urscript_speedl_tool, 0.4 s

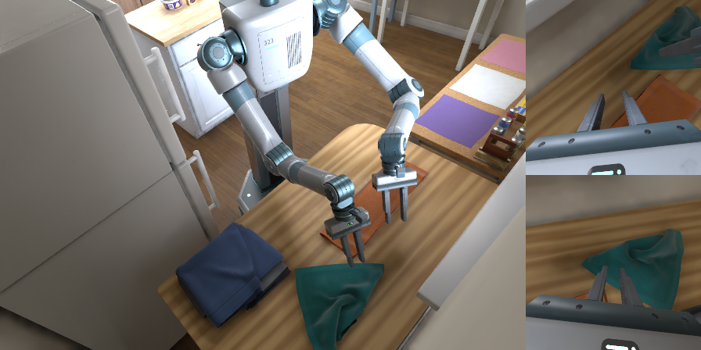R 172 1026 476, 18 87 -47, -93 0 -36, 27. L 325 1009 611, 7 86 -51, -99 0 -13, 42. Base. Camera 1882, -9 76 64, 99 12 0

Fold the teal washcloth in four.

speedl(in_tool([-0.061, 0.195, -0.039, -0.12, -0.02, 0.18]), a=5) # right
rq_move(181) # right
speedl(in_tool([0.096, 0.120, 0.104, -0.16, 0.00, 0.26]), a=5) # left
rq_move(172) # left
set_base([0.000, 0.000, 0.000])
